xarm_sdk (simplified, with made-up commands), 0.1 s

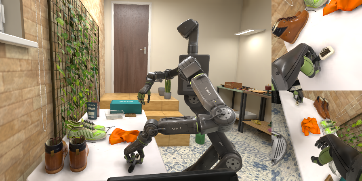R 349 -124 195, -4 -8 -100, 49 87 -9, 40, tips 15 19 124, 21 74 125, 4 74 126, -13 75 121, -28 77 109. L 274 430 -3, -10 1 -99, -99 6 10, 4, tips 18 -33 106, 18 -58 108, 6 -46 62, -10 -42 56, -22 -41 51. Base. Camera 60 1164 467, 28 -95 -13, -96 -28 2
right.set_servo_cartesian([349.2, -124.3, 195.4, -175.1, 0.2, 150.5])
right.set_gripper_position(356)
right.move_thumb(14.9, 19.1, 124.2)
right.move_index(21.2, 74.3, 125.4)
right.move_middle(3.8, 74.3, 125.5)
right.move_ring(-12.8, 75.0, 121.5)
right.move_little(-27.7, 77.0, 109.4)
left.set_servo_cartesian([274.4, 429.6, -2.5, 174.2, 0.4, -93.3])
left.set_gripper_position(33)
left.move_thumb(17.7, -33.2, 106.2)
left.move_index(18.3, -58.4, 107.6)
left.move_middle(6.3, -45.5, 62.4)
left.move_ring(-9.9, -42.2, 56.1)
left.move_little(-21.7, -41.5, 50.7)
base.move(0.0, 0.0, 0.0)

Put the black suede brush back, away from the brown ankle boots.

right.set_servo_cartesian([349.2, -124.5, 195.3, -175.1, 0.2, 150.4])
right.set_gripper_position(355)
right.move_thumb(14.3, 18.6, 124.3)
right.move_index(21.2, 74.4, 125.4)
right.move_middle(3.9, 74.2, 125.1)
right.move_ring(-12.0, 74.3, 122.1)
right.move_little(-27.3, 76.7, 109.7)
left.set_servo_cartesian([273.8, 430.0, -3.0, 174.1, 0.5, -93.3])
left.set_gripper_position(0)
left.move_thumb(17.9, -36.3, 103.9)
left.move_index(19.3, -53.2, 105.1)
left.move_middle(6.3, -45.5, 62.3)
left.move_ring(-10.4, -41.7, 56.8)
left.move_little(-21.3, -41.5, 50.6)
base.move(0.1, -0.2, 0.0)
